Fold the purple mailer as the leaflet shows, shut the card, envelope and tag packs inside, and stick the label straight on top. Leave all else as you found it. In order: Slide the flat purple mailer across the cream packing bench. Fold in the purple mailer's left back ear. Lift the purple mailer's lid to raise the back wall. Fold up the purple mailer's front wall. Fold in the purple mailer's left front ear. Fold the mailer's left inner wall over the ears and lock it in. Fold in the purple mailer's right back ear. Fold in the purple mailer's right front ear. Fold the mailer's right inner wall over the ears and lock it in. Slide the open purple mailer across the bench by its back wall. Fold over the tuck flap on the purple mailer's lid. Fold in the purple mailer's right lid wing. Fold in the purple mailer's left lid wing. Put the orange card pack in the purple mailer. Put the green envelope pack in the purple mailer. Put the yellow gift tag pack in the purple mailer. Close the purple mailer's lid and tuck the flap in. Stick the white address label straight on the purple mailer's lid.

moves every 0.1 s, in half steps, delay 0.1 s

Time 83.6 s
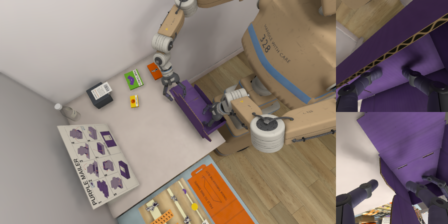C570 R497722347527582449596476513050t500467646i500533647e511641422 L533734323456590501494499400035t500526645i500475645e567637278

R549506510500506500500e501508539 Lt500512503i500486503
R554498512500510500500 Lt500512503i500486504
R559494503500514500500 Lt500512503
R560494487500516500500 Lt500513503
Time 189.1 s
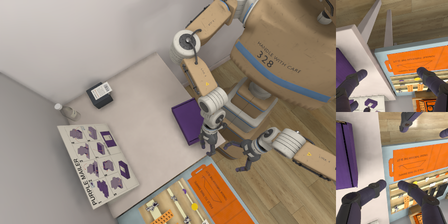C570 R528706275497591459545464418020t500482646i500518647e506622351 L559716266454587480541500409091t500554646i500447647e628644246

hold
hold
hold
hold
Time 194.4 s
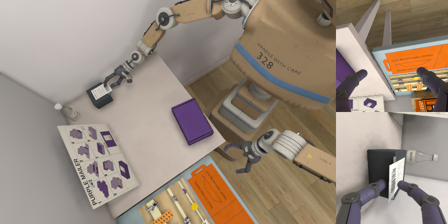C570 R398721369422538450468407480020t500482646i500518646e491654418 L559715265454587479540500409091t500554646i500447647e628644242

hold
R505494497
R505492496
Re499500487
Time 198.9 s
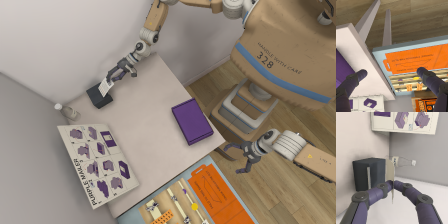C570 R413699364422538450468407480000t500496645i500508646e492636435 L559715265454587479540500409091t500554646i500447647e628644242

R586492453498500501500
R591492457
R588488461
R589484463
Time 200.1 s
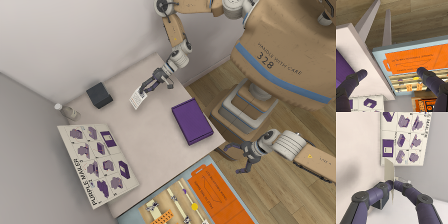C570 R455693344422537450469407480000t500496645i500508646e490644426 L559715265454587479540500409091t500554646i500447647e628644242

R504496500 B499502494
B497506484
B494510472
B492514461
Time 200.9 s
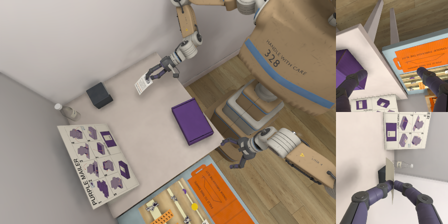C570 R464693366415537462466407485000t500496645i500508646e510644441 L553715272452587487526500403091t500554646i500447647e619644238

B486528423
B485530419
R504498498 B485531417
B486529421
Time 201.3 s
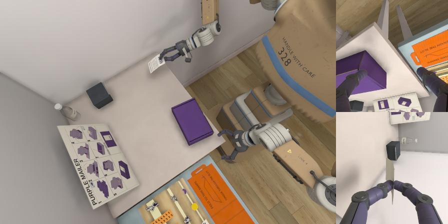C570 R482693395409537483464407493000t500496645i500508646e544644458 L548715283450587498503499400091t500554646i500447647e604644236

B486528424
L500498500 B486527426
B488524434
B489521442
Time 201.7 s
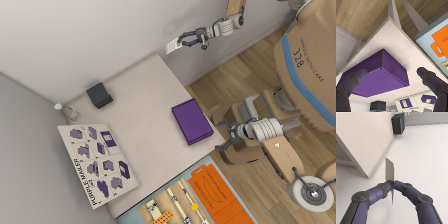C570 R506693419407537503463407501000t500496645i500508646e581644466 L545715294451587509481500402091t500554646i500447647e590644236

B491518450
B492515461
B494511472
B497505485
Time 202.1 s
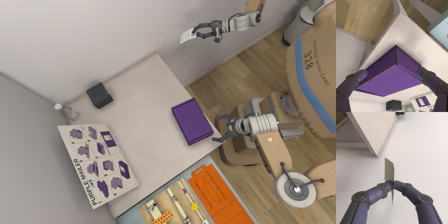C570 R525693431409537517464407507000t500496645i500508646e606644467 L545715302453587516466500406091t500554646i500447647e580644238

hold
hold
hold
hold
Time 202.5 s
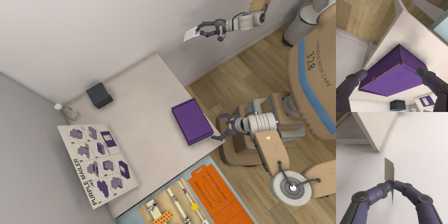C570 R528694433409537520464407508000t500496645i500508646e610644466 L545715304453587518464500407091t500554646i500447647e578644239

hold
hold
hold
R500500453500492500500 L492492497499506503500t500497500i500503500
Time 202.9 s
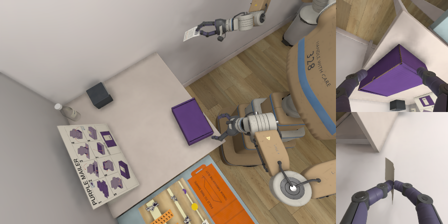C570 R528693433409537520464407508000t500496645i500508646e610644466 L545715304453587518464500407091t500554646i500447647e578644239

R500502410500486500500e461550463 L480488496498514505500t500494500i500509500
R498504388501482497500e462572447 L474486492496518506500t500496500i500505500
R499504390501482497500e475576448 L475486494496516506500t500497500i500505500
R500502392500482500500e483576444 L476486496498516505500i500503500
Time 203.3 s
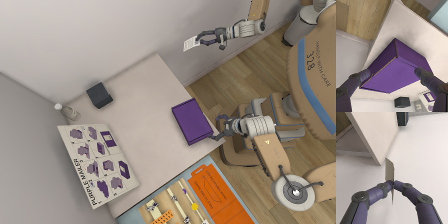C570 R527695415408538511462408504000t500496645i500508646e604653460 L541714303452585520455496411080t500549646i500452647e579643236

R500502392500482500500e489576439 L476486496498516505500i500505500
R499504390500482500500e496574435 L476486496496518506500t500498500
R498504388500482500500e501572431 L476486496496518506500t500496500i500505500
R500502392500482500500e503562430 L475486494498516505500i500504500
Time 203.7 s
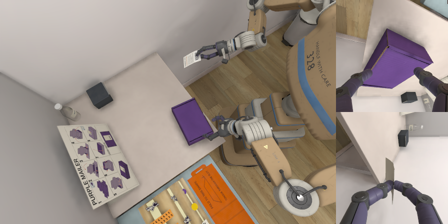C570 R526696393408539499461408499000t500496645i500508646e602669448 L535711303452584524445492417074t500547646i500457647e580641234

R500502392502482499500e492546435 L475486494498516505500t500491500i500505500
R499504390502482499500 L476484496496518506500t500497500i500507500
R497504391499482498500 L476486496496516506500t500488499i500520497
R499502390499480498500 L476486496496516506500t500495500i500504500
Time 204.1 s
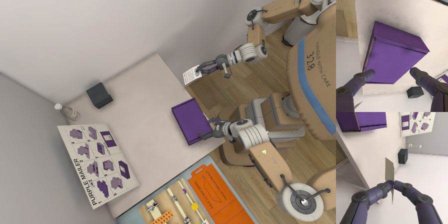C570 R525698370409540488461408493000t500496645i500508646e601679433 L529709302452583528435488425061t500541646i500463647e580639231

R501502394499480498500e475502452 L474486497498516505500t500495500i500502500
R500502392499480498500e476502449 L474486497498518505500i500499501
R500504392499482498500e482502447 L477486498496518506500t500495500
R500504392499482498500 L477486498496516506500
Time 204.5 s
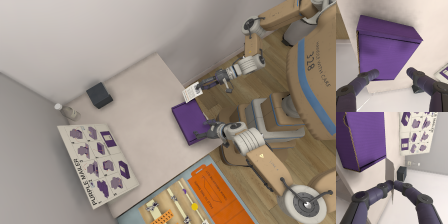C570 R524699347412541476461409488000t500496645i500508646e596681421 L524707301452582532427484433049t500534646i500469646e581638230

R499502394499480498500 L475486498496516506500i500505499
R500502407499482498500 L474486497496516506500t500487497i500520495
R502502424499486498500 L474484497496518506500t500495500i500504500
R502500457500490500500 L477486498498516505500t500496500i500501501
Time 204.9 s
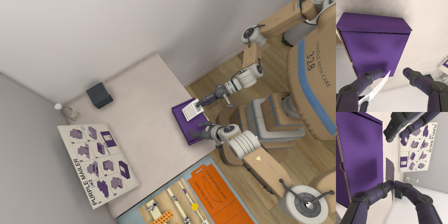C570 R523700325416542465461409484000t500496645i500508646e594682408 L518704301453581536421479443028t500525645i500480644e580636230

L477486498498516505500t500498500i500501501
L478486499496516506500t500497501i500500502
L475486498496516506500t500494499i500509498
L475484498496516506500t500498501i500502501
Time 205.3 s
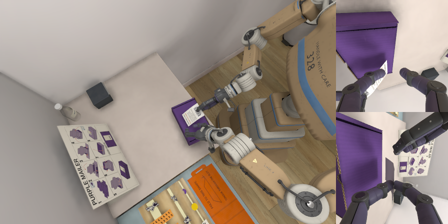C570 R523701322417542463462409482000t500496645i500508646e594683405 L513702300455580540415475454025t500522646i500480646e580634231

L474484497496516506500t500494498i500509497
L477486498496516506500t500486495i500520492
L479486497496516506500t500498500i500503500
L487490500t500492498i500512496
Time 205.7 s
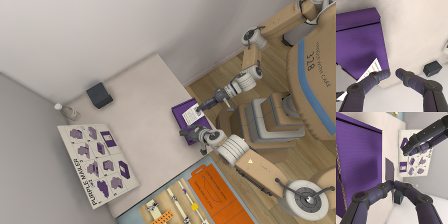C570 R523701322417542463462409482000t500496645i500508646e594683405 L507699299456579543411470465001t500511643i500494642e578632233

Lt500506503i500489505
L503496501500500500500
L503496501
Lt500502501
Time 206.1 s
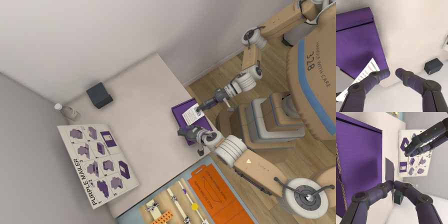C570 R523701322417542463462409482000t500496645i500508646e594683405 L505699299457579544411469468012t500515645i500487646e578631234

hold
hold
R504498503 L504498503
R504498505 L504498505
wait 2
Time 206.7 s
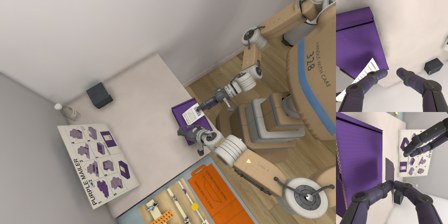C570 R524701322417542463462409482000t500496645i500508646e594683405 L505699299457579544411469467016t500516646i500484646e578631235

hold
R507512497 L503504512
R513528494 L501510522
R514534496 L499514527
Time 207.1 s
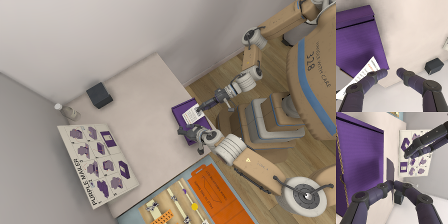C570 R524703322417542463462409482000t500496645i500508646e594683405 L506700301457579544410469468016t500516646i500484646e578632235

R510534498e506506499 L499514527
R504534500 L500514529
R501532502 L500514529
R503532501 L500516529
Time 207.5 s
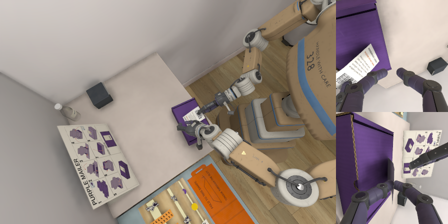C570 R525711321417542463462409482000t500496645i500508646e596685404 L505703307457579544411469468016t500516646i500484646e576634240

R503532501 L501514526
R503520501 L502508514
R503504501 L503500505
hold
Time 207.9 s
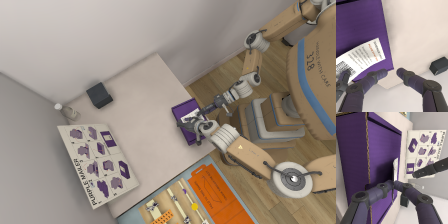C570 R525716321417542463462409482000t500496645i500508646e598686403 L504706311457579544411469468016t500516646i500484646e575636244

hold
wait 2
R502496499 L509518505
R501496497500502500500 L512536507
L514542507
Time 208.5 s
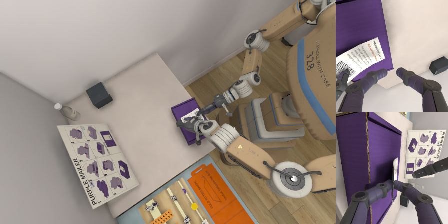C570 R525716321417542463462409482000t500496645i500508646e598686403 L505707311457579544411469468016t500516646i500484646e575637245

R499498498500502500500 L511534506
L509526505
R503496501 L505520502
L503514501
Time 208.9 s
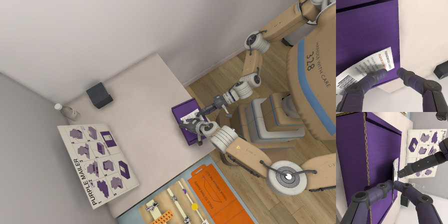C570 R525716320417542464461409483000t500496645i500508646e598686402 L507716312457579544411469468016t500516646i500484646e576642246

L503512501
L503510501
L503508501i500499501
hold
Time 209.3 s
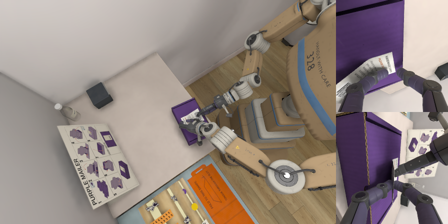C570 R525716320417542464461409483000t500496645i500508646e598686402 L507718313457579544411469468014t500516646i500486645e576644246

Li500496502
L501504497i500494503
Li500493503
Li500493504
Li500492504
Rt500508496i500486493 Li500491504
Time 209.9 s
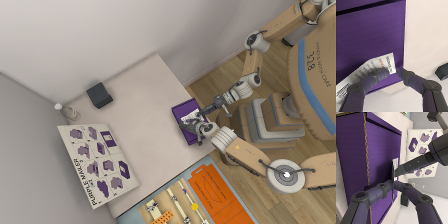C570 R525716320417542464461409483000t500496645i500508646e598686402 L507718313457579544411469468012t500516646i500488645e576644247

R501494502t500503499i500495498 Li500490504
R501492502t500499500i500501500
R502490504t500497500i500503500 Li500489504
R503490505500498500500t500500499i500501500
Rt500499499i500502500 Li500488505
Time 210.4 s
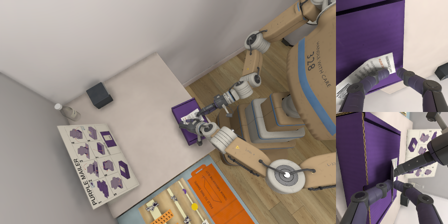C570 R525715320417542464461409483000t500494646i500509646e598686402 L507718313457578544411469467012t500516646i500487645e576644247

R504492503t500492499i500506500 Li500488505
R506492504t500491499i500505500 Li500487505
R508494503t500492499i500504500 L504508498
Rt500496499
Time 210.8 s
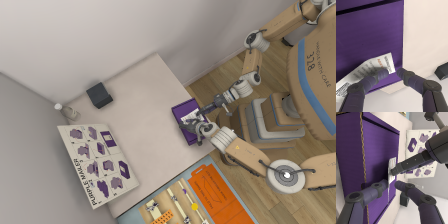C570 R525714321417542463461409482013t500484647i500513646e598686403 L507718313457578545411469467013t500516646i500486646e576644247

R510496502t500499499 Li500487504
R511496504t500502499 Li500486504
R511498504i500501500
R511498504t500505498
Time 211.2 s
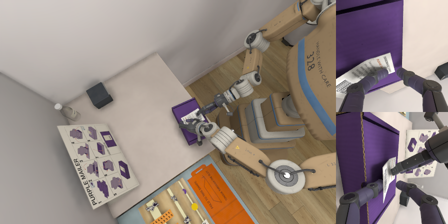C570 R525714321417542463462409482019t500479647i500515646e598686404 L507718313457578545411469467014t500516646i500486646e576644246

R511496504t500505498 Li500486504
R511496504t500505498
R511498504t500505498 Li500487504
R512498503t500505498
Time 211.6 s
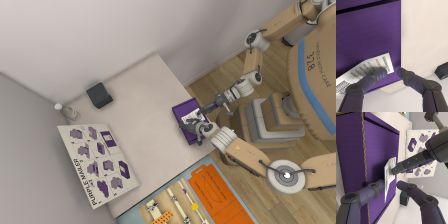C570 R526714322417542463462409482018t500481646i500515646e598686404 L507718313457578545411469467016t500516646i500484646e576644246

Rt500505499 Li500488504
R512496503t500505499
R515496504t500505499 Li500488505
R519496507 Li500489505
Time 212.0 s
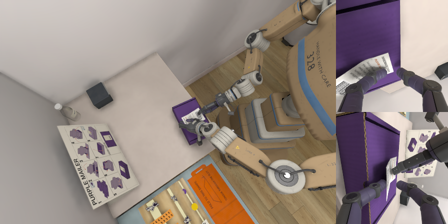C570 R527714322417542463462409482016t500483646i500515646e599686405 L507718313457578545411469467017t500516646i500483646e576644246

R521496508
R527496510
R533494513t500503497i500502500 Li500492503
R543486526t500503497 Li500494503
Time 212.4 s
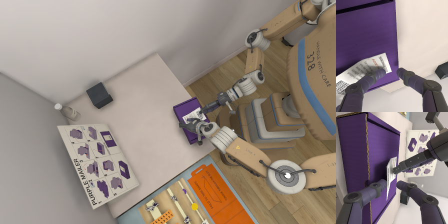C570 R529714324417542463462409482016t500483647i500515646e600687406 L507717313457578545410470468020t500516646i500480648e576643246

R548480541t500502497e506498541 Li500496502
R531474561t500496501e501490559 Li500494502
R511470575e501484572
R496470586i500501500e501476588
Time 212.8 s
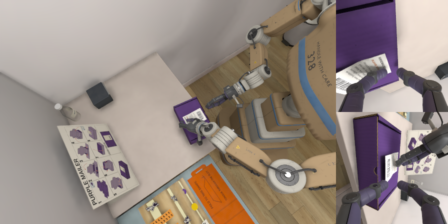C570 R537711332417542463462409482016t500485644i500517646e601687414 L507717313457578545410470467016t500516646i500484647e576644247

R487472586e501468592
R489482556
R496492520
Li500492503
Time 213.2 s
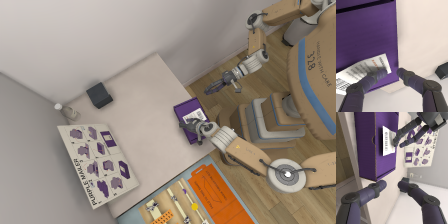C570 R536706348417542463461409482019t500482646i500518646e601681430 L507718313457578545410470467016t500516646i500484647e576644247

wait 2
Li500493503
hold
R501500497
hold
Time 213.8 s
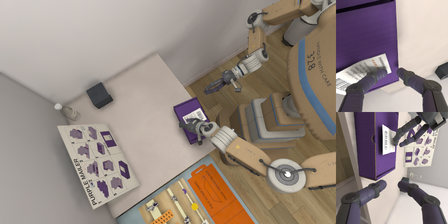C570 R535706348417542463461409482019t500482646i500518646e601681431 L507718313457578545410470467016t500516646i500484647e576644247

hold
hold
L507496497
L514480502
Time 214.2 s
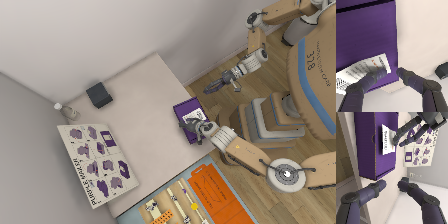C570 R535706348417542463461409482019t500482646i500518646e601681430 L507718313457578545410470467016t500516646i500484647e576644247

R504496498 L527474511i500494502
L538476520i500500499
L539494517i500505498
L531510514i500506497
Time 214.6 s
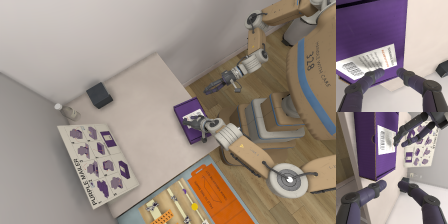C570 R535706348417542463461409482019t500482646i500518646e601681430 L512714316457579544411469467021t500516646i500479649e576642244

L519520509
L511520504500502500500
L504516500i500501500
L503512501
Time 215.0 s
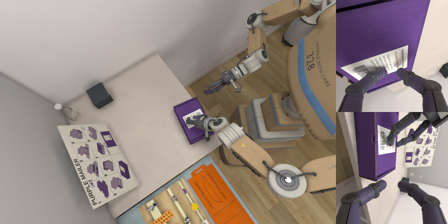C570 R535706348417542463461409482019t500482646i500518646e601681430 L516718317457579544410469468015t500516646i500485646e577644244

hold
hold
L501498497i500496502e497492504
L504488498i500495503
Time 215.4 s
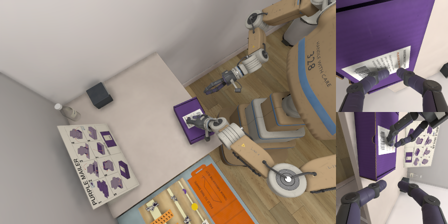C570 R535706348417542463461409482019t500482646i500518646e601681430 L516719317457579545410469468012t500516646i500488645e577645244

L515476504i500495503
L527468510
L533480513i500500499
L535494514i500501499
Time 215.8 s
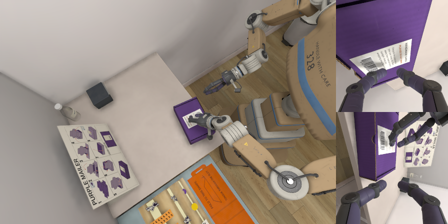C570 R535706348417542463461409482019t500482646i500518646e601681430 L519714319457579544410469468017t500516646i500483648e577642242

L527510511
L516518506i500501500
L508520503
L504516500
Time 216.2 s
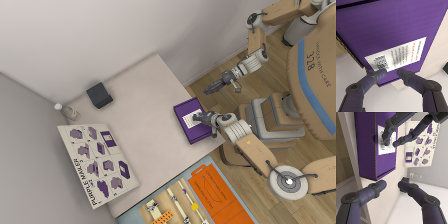C570 R535706348417542463461409482019t500482646i500518646e601681430 L524717321457579544410469468016t500516646i500484647e577644242

L504510500
L504508498
Li500498501
Li500496501
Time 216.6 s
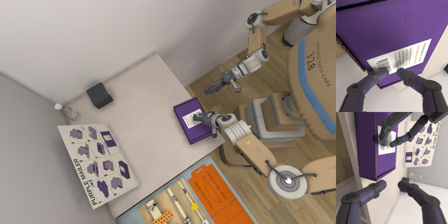C570 R535706348417542463461409482019t500482646i500518646e601681430 L524719321457579545410469468013t500516646i500487645e578646243

Li500496502
Li500495502
hold
Li500494503
Rt500497500i500502500 L500500496
L503480492i500493503
Rt500495500i500505500 L506458489t500502500i500491503
L511442477i500495501
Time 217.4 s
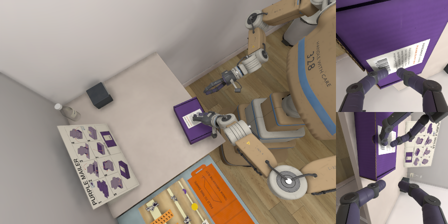C570 R535706348417542463461409482023t500480646i500519646e601681430 L524718321457579544410469468016t500516646i500484647e578645242

Rt500495500i500506500 L520440462t500504500i500498499
L526444448
Rt500495500i500505500 L528446443t500505500i500498499
L528448438
